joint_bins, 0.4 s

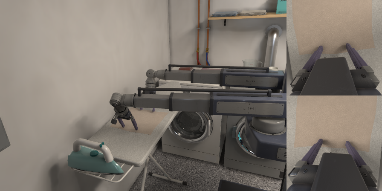R joints -4 152 152 24 -88 -85, 758 -29 899, 1 41 -91, 100 -3 0, 80. L joints 11 166 161 23 -95 -102, 763 215 898, 0 -41 -91, -100 3 -1, 80. Torso joints 627. Camera 137 1220 1596, 42 -82 -39, -90 -43 -8

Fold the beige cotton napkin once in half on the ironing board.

128 128 128 127 128 128 255 128 128 128 128 128 128 255 125
